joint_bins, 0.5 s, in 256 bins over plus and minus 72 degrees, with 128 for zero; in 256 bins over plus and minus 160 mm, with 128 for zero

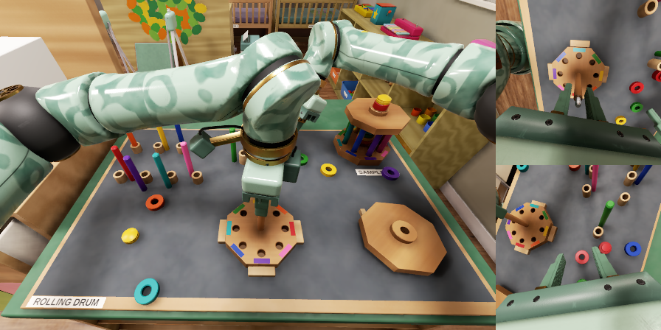R joints 109 19 -99 59 -82 99 -113, 596 -66 117, -24 43 -87, 87 49 0, 51. L joints 101 8 -79 106 -133 126 132, 407 -26 128, 0 0 -100, 98 -19 0, 26. Torso joints 226. Base. Head 0 46. Camera 196 0 440, 69 0 -73, 0 -100 0

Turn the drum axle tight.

128 128 128 128 128 128 128 118 122 127 134 128 116 139 179 60 128 128 128 128 128 128
